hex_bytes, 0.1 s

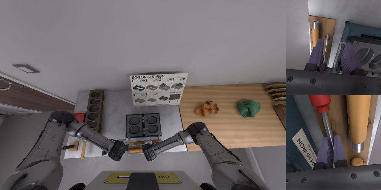R 41 879 -93, -1 98 17, 7 17 -98, 7. L -134 752 -92, 0 100 0, -5 0 100, 36. Base. Head 0 69. Camera 915, 0 93 36, 100 0 0

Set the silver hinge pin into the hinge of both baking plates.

7F882C7A07FF8258D6FEB8008008008008008009D8800800800800800
